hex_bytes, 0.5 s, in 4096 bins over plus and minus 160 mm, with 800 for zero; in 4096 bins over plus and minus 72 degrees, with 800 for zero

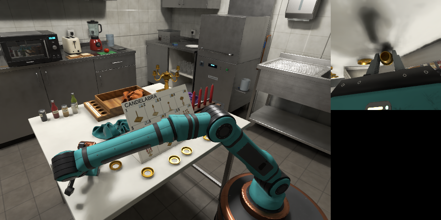R -304 642 625, 5 76 65, -100 0 8, 34. Base. Camera 663, 1 47 88, 100 -2 0

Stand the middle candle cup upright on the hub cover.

76B807757800800800FFF800800800
